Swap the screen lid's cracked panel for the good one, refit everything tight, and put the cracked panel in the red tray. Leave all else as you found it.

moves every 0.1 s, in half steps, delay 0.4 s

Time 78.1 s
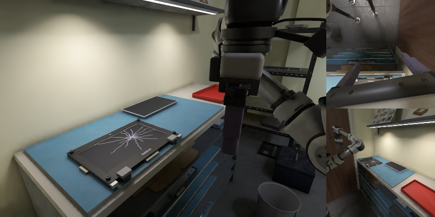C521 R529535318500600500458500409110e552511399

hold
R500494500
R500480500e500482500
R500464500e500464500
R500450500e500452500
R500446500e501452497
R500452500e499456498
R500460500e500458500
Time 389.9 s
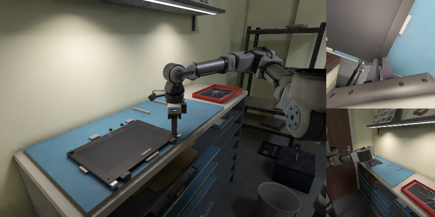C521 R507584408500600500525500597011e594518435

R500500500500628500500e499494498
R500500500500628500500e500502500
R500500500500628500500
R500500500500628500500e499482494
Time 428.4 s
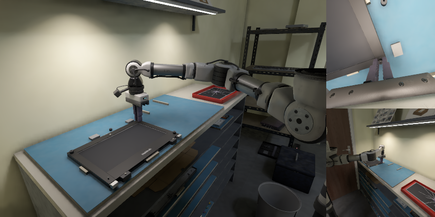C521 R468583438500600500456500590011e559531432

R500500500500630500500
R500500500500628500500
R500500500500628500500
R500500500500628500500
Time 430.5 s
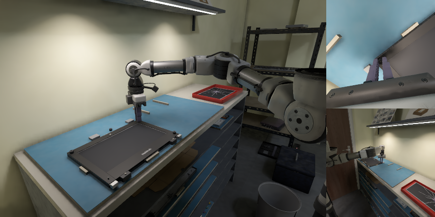C521 R468583438499600500544501410011e559524431

R500500500500372500500e497520504
R500500500500372500500
R500500500500374500500
R500500500500374500500
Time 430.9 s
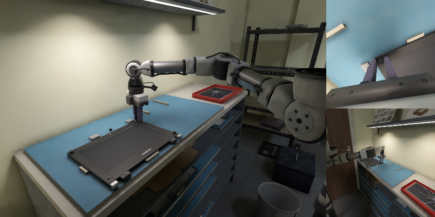C521 R468583438499600500585501448021e559526432

R500500500500372500500
R500500500500372500500
R500500500500372500500
R500500500500372500500
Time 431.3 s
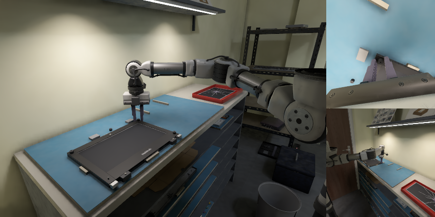C521 R468583438500600500594500533021e559529432

R500500500501372502500
R500500500501372502500
R500500500500372500500
R499500498500372500500
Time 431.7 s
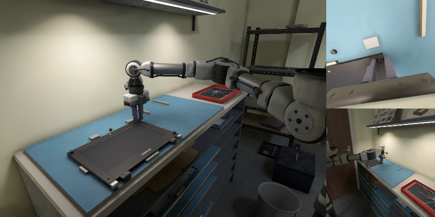C521 R468584438500600500543500590021e558530432

R500500500500374500500
R500500500500374500500
R500500500500372500500
R500500500500372500500
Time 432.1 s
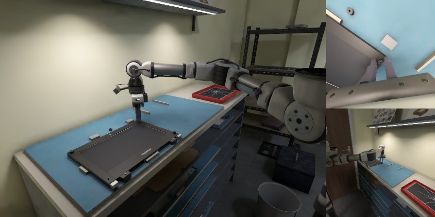C521 R468583438499600500457500590021e559532433

R500500500500372500500
R500500500500372500500
R500500500500372500500
R500500500502374499500
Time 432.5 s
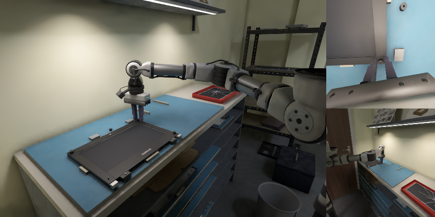C521 R468583438499600500401499513021e559533433

R500500500502382499500
R500500500500422500500
R500500500500466500500
hold
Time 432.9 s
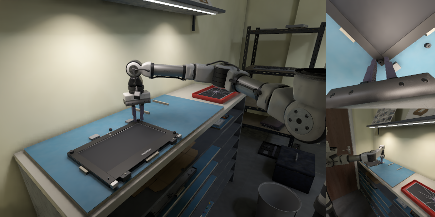C521 R468583438499600500421499439021e559534433

R500500500500500500500
hold
R500500500500502500486
hold
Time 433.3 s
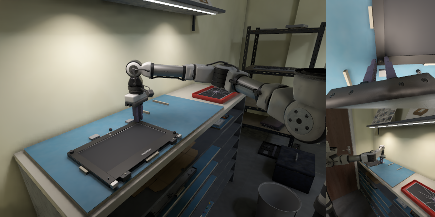C521 R468583438499600500456500410021e559534433

R500500500500500500500
hold
hold
hold
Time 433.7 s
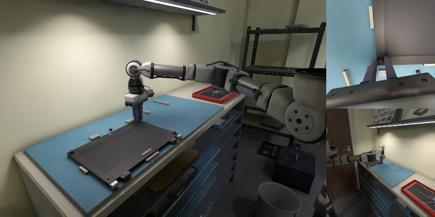C521 R468583438499600500455500411021e559534433

R500500500500526500495e496508500
R500500500500574500500
R500500500500612500500
R500500500500626500500
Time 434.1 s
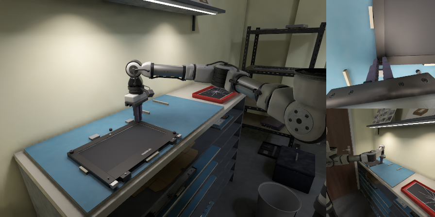C521 R468583438499600500455500411012e559534433

R500500500500628500500
R500500500500628500500
R500500500500630500500
R500500500500630500500
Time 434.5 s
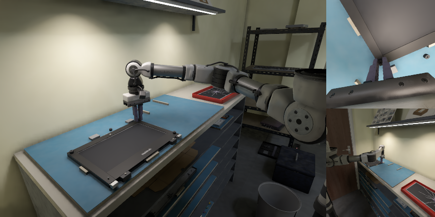C521 R468583438500600500410500456011e558534433

R500500500500628500500
R500500500500628500500
R500500500500628500500
R500500500500628500500
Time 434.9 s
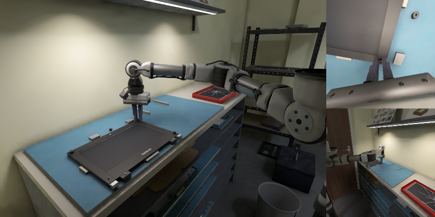C521 R468583438500600500410500543011e558533433

R500500500500628500500
R500500500500630500500e500496500
R500500500500630500500
R500500500500628500500
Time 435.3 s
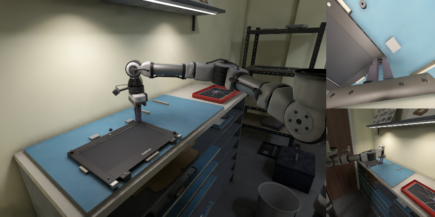C521 R468583438500600500488500599011e558531432

R500500500500628500500
R500500500500628500500
R500500500500628500500
R500500500500628500500
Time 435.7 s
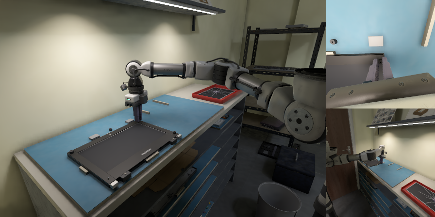C521 R468583438500600500570500571011e559530432

R500500500500628500500e497494499
R500500500500630500500
R500500500500630500500
R500500500500628500500
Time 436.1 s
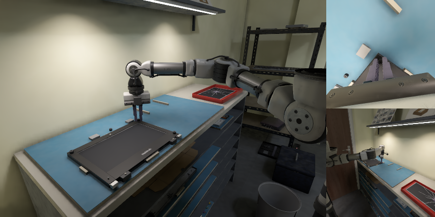C521 R468583438499600500600501501011e559527432

R500500500500600500500
R500500500500554500500
hold
hold
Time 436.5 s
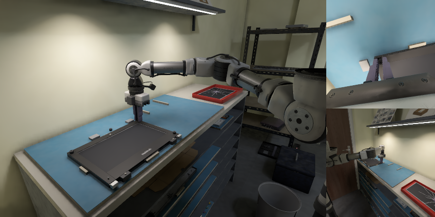C521 R468583438499600500563501422011e559525432

hold
R500500500500498500510
R500500500500496500500
R500500500500494500500
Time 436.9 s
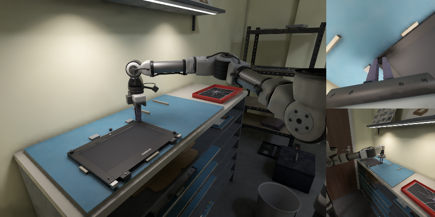C521 R468583438499600500543501410011e559524431

R500500500500486500500
R500500500500448500500
R500500500500408500500
R500500500500384500500
R500500500500378500500
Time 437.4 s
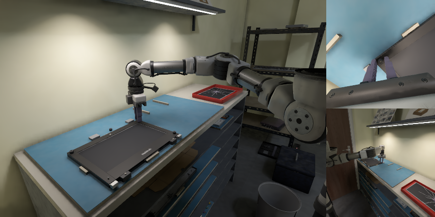C521 R468583438499600500547501412021e559525431

R500500500500378500500
R500500500500378500500
R500500500500378500500
R500500500500378500500
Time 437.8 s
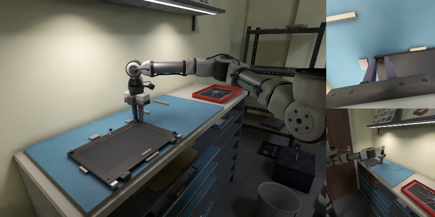C521 R468583438499600500597501476021e559527432

R500500500500378500500
R500500500500378500500
R500502500500378500500
R500502500501378502500
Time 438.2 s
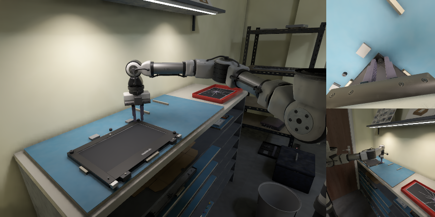C521 R468583438500600500582500557021e559529432

R500500500501378502500
R500498500500378500500e498512501
R499500498500376500500
R500502500500376500500
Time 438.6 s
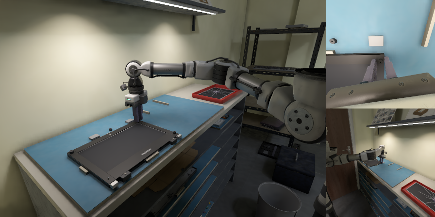C521 R468584438499600500512500599021e559530432

R501500502500378500500
R500498500500378500500
R499500498500378500500
R499500498500378500500
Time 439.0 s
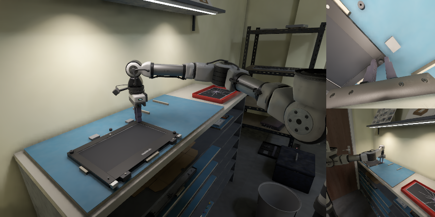C521 R468584438499600500432499574021e559532433

R500500500500378500500
R500500500500378500500
R500500500500378500500
R500500500500378500500
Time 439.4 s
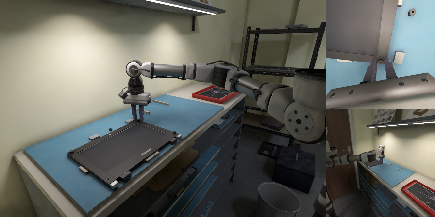C521 R468584437499600500400499508021e559533433

R500500500500378500500
R500500500500386500500
R500500500502424499500
hold
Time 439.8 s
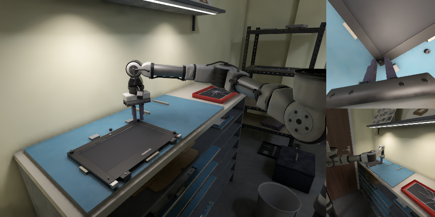C521 R468583437499600500436499423021e559534433

R500500500500494500500
hold
hold
R500500500500500500478
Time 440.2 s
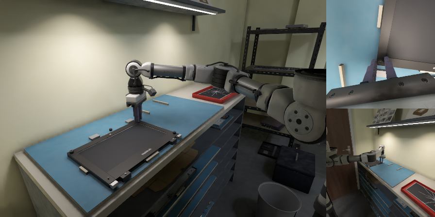C521 R468583437500600500475500403021e558534433

hold
hold
hold
hold
hold
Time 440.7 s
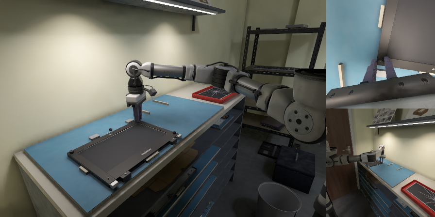C521 R468583437500600500476500403021e558534433

R500500500500528500500
R500500500500574500500
R500500500500612500500e500500500
R500500500500626500500
R500500500500628500500
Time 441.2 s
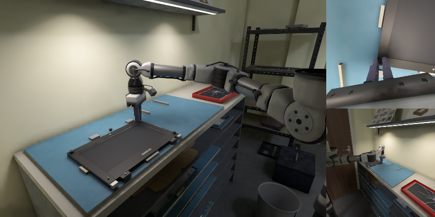C521 R468583438500600500470500405011e558534433

R500500500500628500500
R500500500500628500500
R500500500500628500500
R500500500500628500500
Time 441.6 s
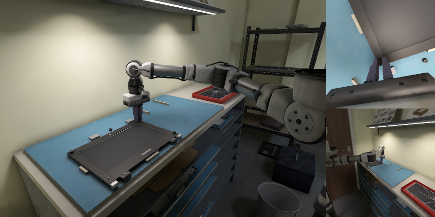C521 R468584438500600500415500448011e558534433

R500500500500628500500e500498500
R500500500500628500500
R500500500500628500500
R500500500500628500500
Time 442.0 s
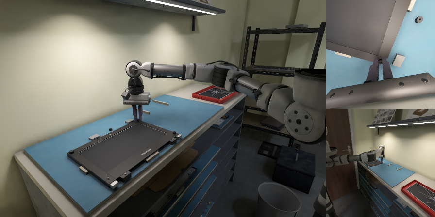C521 R468584438500600500406500533011e559532432

R500500500500628500500
R500500500500628500500
R500500500500628500500
R500500500500628500500e500496500
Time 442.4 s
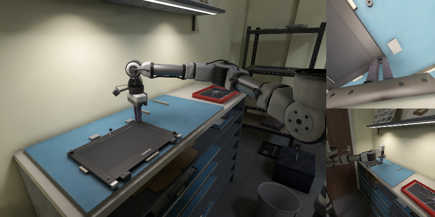C521 R468584438500600500478500597011e559531432

R500500500500628500500
R500500500500628500500
R500500500500628500500
R500500500500628500500
